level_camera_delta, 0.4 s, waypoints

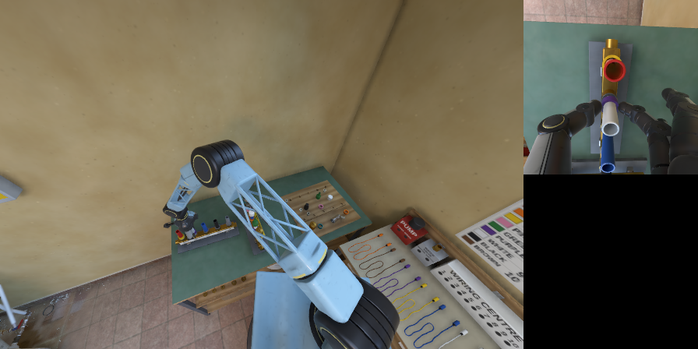R -408 975 458, -1 100 3, -32 -4 95, 26, tips 0 -27 176, 30 94 176, 0 23 178, -30 95 176. Base. Head 3 47. Camera 1102, 0 73 68, 100 0 0

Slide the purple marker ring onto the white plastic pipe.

R500511500500500500485t500502499i500500500m500497499r500500500 B500500500
